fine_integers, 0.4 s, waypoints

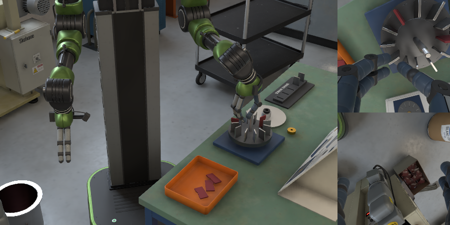R 398 -283 73, 27 -5 -96, 96 -9 27, 126, tips 0 -75 146, 12 74 147, -12 74 147. L 434 324 147, 3 -4 -100, -21 98 -4, 9, tips 0 13 145, 12 -12 147, -12 -12 147. Base. Camera 1739 -213 1084, -82 17 -55, 21 98 0
39787,-28253,7308,21546,19621,2443,12610,0,-7486,14558,1152,7366,14673,-1151,7366,14673,43415,32435,14725,-3245,31001,-600,868,0,1340,14504,1152,-1238,14655,-1151,-1237,14712,0,0,0

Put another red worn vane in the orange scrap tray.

39762,-28248,7314,21541,19618,2442,12610,0,-7483,14560,1152,7360,14675,-1151,7360,14675,41957,32194,15365,-14336,24296,-1389,842,0,1267,14499,1152,-1190,14652,-1152,-1251,14709,8,-6,-1
